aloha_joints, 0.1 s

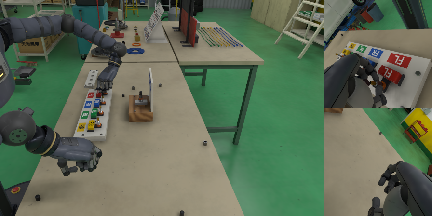R joints 95 107 -98 126 82 -48 6, 399 -419 123, 6 1 -100, 96 26 6, 15, tips 17 26 106, 17 68 108, 7 44 74, -10 40 66, -21 39 59. L joints 88 42 -106 82 133 -78 -103, 479 180 40, -4 -5 -100, 67 74 -7, 4, tips 18 -33 107, 18 -58 108, 6 -45 63, -10 -43 56, -22 -42 51. Torso joints 653. Base. Camera 475 -926 621, 22 82 -52, 97 -24 3
[1.535, 0.738, -1.842, 1.432, 2.315, -1.367, -1.805, 0.04, 0.018, -0.033, 0.107, 0.018, -0.058, 0.108, 0.006, -0.045, 0.063, -0.010, -0.043, 0.056, -0.022, -0.042, 0.051, 1.650, 1.872, -1.710, 2.207, 1.439, -0.830, 0.106, 0.15, 0.017, 0.026, 0.106, 0.017, 0.068, 0.108, 0.007, 0.044, 0.074, -0.010, 0.040, 0.066, -0.021, 0.039, 0.059, 0.653, 0.000, 0.000, 0.000]

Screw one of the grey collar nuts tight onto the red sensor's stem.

[1.537, 0.585, -1.848, 1.315, 2.239, -1.634, -2.119, 0.00, 0.019, -0.042, 0.101, 0.020, -0.050, 0.104, 0.006, -0.045, 0.062, -0.010, -0.044, 0.055, -0.021, -0.041, 0.052, 1.652, 1.874, -1.707, 2.207, 1.443, -0.833, 0.104, 0.15, 0.017, 0.025, 0.107, 0.018, 0.067, 0.108, 0.007, 0.043, 0.073, -0.010, 0.040, 0.066, -0.021, 0.039, 0.059, 0.652, 0.000, 0.000, 0.000]
